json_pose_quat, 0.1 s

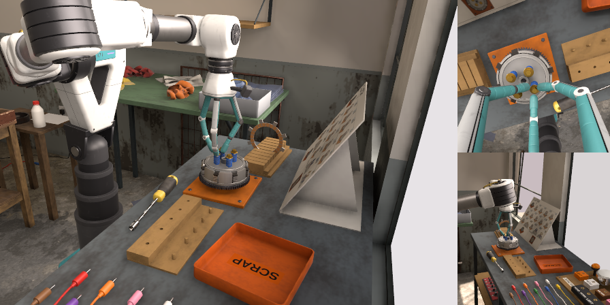R 473 -28 117, 0 0 -100, -69 -72 0, 16, tips 0 -15 200, 12 7 199, -12 7 199. Base. Camera 848 -803 482, -37 84 -40, 91 42 4
{"arm": {"position": [0.473, -0.028, 0.117], "rotation": [0.001, 0.927, -0.375, 0.001], "gripper": 0.016, "thumb": [0.000, -0.015, 0.200], "index": [0.012, 0.007, 0.199], "middle": [-0.012, 0.007, 0.199]}, "base": [0.000, 0.000, 0.000]}

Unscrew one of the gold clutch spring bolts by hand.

{"arm": {"position": [0.474, -0.028, 0.117], "rotation": [0.001, 0.741, -0.672, -0.001], "gripper": 0.018, "index": [0.013, 0.007, 0.199], "middle": [-0.013, 0.008, 0.200]}}
